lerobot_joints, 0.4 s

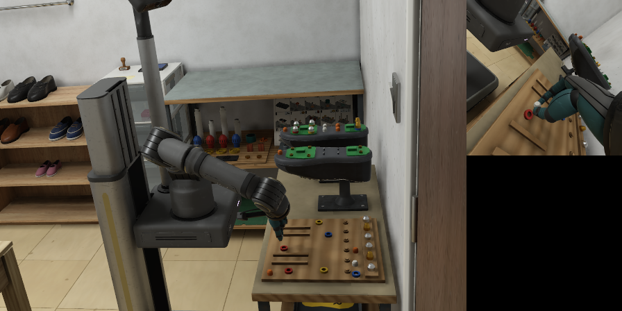R joints -85 -55 -113 89 -11 85 -115, 352 -223 54, 5 9 -99, 5 99 10, 3, tips 13 27 104, 14 48 106, 6 37 55. Torso joints 406. Base. Camera 515 -1448 790, -20 90 -38, 98 17 -11
{"j1.pos": -85.2, "j2.pos": -54.8, "j3.pos": -112.8, "j4.pos": 89.4, "j5.pos": -10.9, "j6.pos": 84.9, "j7.pos": -115.5, "grip.pos": 3, "thumb_x.pos": 13.5, "thumb_y.pos": 27.4, "thumb_z.pos": 104.1, "index_x.pos": 13.7, "index_y.pos": 48.3, "index_z.pos": 105.5, "middle_x.pos": 5.7, "middle_y.pos": 37.0, "middle_z.pos": 55.1, "t1.pos": 405.9, "forward.pos": 0.0, "left.pos": 0.0, "turn_left.pos": 0.0}

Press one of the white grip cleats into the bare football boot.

{"j1.pos": -108.7, "j2.pos": -63.2, "j3.pos": -126.7, "j4.pos": 65.1, "j5.pos": -7.8, "j6.pos": 102.4, "j7.pos": -81.6, "grip.pos": 0, "thumb_x.pos": 13.5, "thumb_y.pos": 33.0, "thumb_z.pos": 103.0, "index_x.pos": 14.6, "index_y.pos": 42.2, "index_z.pos": 103.5, "middle_x.pos": 5.6, "middle_y.pos": 37.0, "middle_z.pos": 54.9, "t1.pos": 405.8, "forward.pos": 0.1, "left.pos": 0.1, "turn_left.pos": 0.0}
